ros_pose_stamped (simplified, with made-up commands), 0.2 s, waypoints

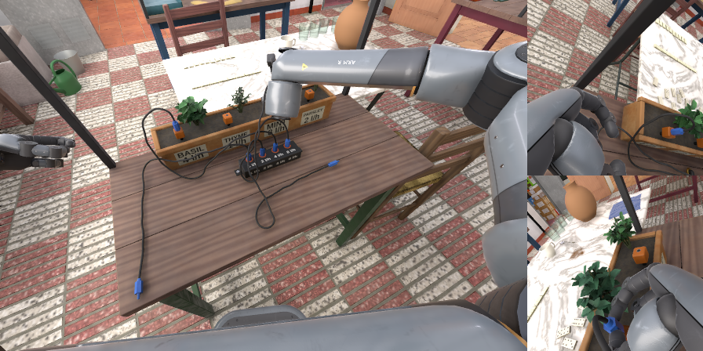R 707 -86 939, 71 48 -52, 39 -88 -27, 1, tips 15 33 107, 25 56 110, 6 45 63, -14 43 56. L 465 350 1007, 17 -91 -37, -71 -37 60, 13, tips 17 -26 108, 26 -67 108, 6 -44 75, -13 -40 66. Base. Camera 122 -6 1330, 60 -6 -80, -10 -100 0
right_pose: {position: {x: 0.7069, y: -0.0861, z: 0.9391}, orientation: {x: -0.864, y: -0.115, z: -0.440, w: 0.217}}
right_gripper: {position: 0.0014}
right_thumb: {thumb_x: 0.0151, thumb_y: 0.0326, thumb_z: 0.1070}
right_index: {index_x: 0.0247, index_y: 0.0559, index_z: 0.1102}
right_middle: {middle_x: 0.0056, middle_y: 0.0449, middle_z: 0.0634}
right_ring: {ring_x: -0.0136, ring_y: 0.0428, ring_z: 0.0563}
left_pose: {position: {x: 0.4654, y: 0.3502, z: 1.0069}, orientation: {x: 0.780, y: -0.281, z: 0.281, w: 0.484}}
left_gripper: {position: 0.0135}
left_thumb: {thumb_x: 0.0173, thumb_y: -0.0256, thumb_z: 0.1079}
left_index: {index_x: 0.0258, index_y: -0.0673, index_z: 0.1085}
left_middle: {middle_x: 0.0056, middle_y: -0.0438, middle_z: 0.0750}
left_ring: {ring_x: -0.0131, ring_y: -0.0398, ring_z: 0.0663}
base: {forward: 0.0000, left: 0.0000, turn_left: 0.000}

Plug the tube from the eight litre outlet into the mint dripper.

right_pose: {position: {x: 0.7079, y: -0.0880, z: 0.9256}, orientation: {x: -0.866, y: -0.114, z: -0.437, w: 0.216}}
right_gripper: {position: 0.0000}
right_thumb: {thumb_x: 0.0205, thumb_y: 0.0508, thumb_z: 0.0984}
right_index: {index_x: 0.0238, index_y: 0.0383, index_z: 0.0976}
right_middle: {middle_x: 0.0056, middle_y: 0.0449, middle_z: 0.0630}
right_ring: {ring_x: -0.0134, ring_y: 0.0424, ring_z: 0.0567}
left_pose: {position: {x: 0.4664, y: 0.3501, z: 1.0066}, orientation: {x: 0.781, y: -0.281, z: 0.280, w: 0.483}}
left_thumb: {thumb_x: 0.0173, thumb_y: -0.0256, thumb_z: 0.1078}
left_index: {index_x: 0.0263, index_y: -0.0680, index_z: 0.1085}
left_middle: {middle_x: 0.0056, middle_y: -0.0437, middle_z: 0.0752}
left_ring: {ring_x: -0.0133, ring_y: -0.0397, ring_z: 0.0663}
base: {forward: -0.0001, left: 0.0000, turn_left: 0.000}
